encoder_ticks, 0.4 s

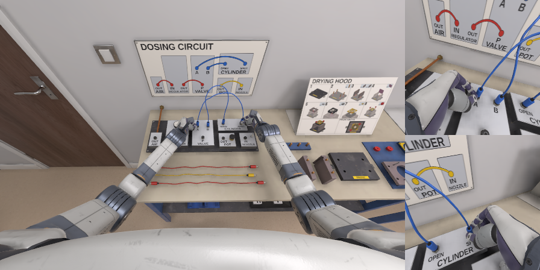R joints 22 16 -18 63 18 -26 60, 697 -216 66, 42 55 -72, 82 -58 3, 1, tips 16 37 124, 16 60 126, 7 45 63, -10 43 56, -22 42 51. L joints 24 7 -35 62 -8 -27 92, 671 39 55, 37 -62 -69, -86 -51 -1, 0, tips 17 -47 120, 16 -55 124, 7 -45 62, -10 -43 56, -22 -42 51. Torso joints 893. Base. Head 0 55. Camera 120 2 754, 58 0 -82, 0 -100 0
2304,2227,1846,2766,2256,1757,2729,1,16,37,124,16,60,126,7,45,63,-10,43,56,-22,42,51,2324,2123,1649,2759,1953,1745,3098,0,17,-47,120,16,-55,124,7,-45,62,-10,-43,56,-22,-42,51,893,0,0,2048,2048,2673

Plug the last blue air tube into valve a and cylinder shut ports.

2307,2224,1843,2750,2260,1759,2727,0,20,70,106,23,24,107,7,45,63,-10,43,56,-22,42,51,2332,2115,1646,2750,1955,1748,3097,0,15,-36,124,17,-53,125,6,-43,75,-10,-40,66,-21,-39,59,893,0,0,2048,2048,2673
